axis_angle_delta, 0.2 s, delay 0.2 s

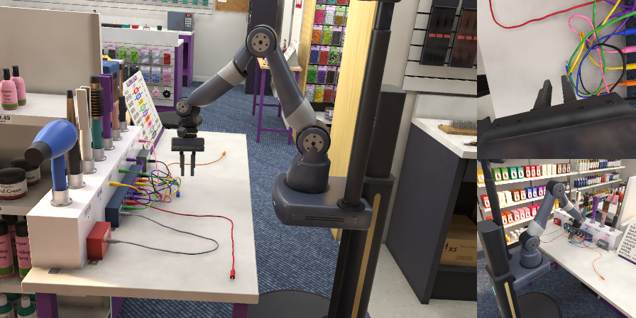R 480 20 81, -6 34 -94, 99 16 0, 22. Base. Camera 350 1421 661, -3 -94 -35, -100 0 7

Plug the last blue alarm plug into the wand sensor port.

position: -0.3 0.6 -3.5; rotation: -0.01 0.04 -1.00 2.3; gripper: 1.9
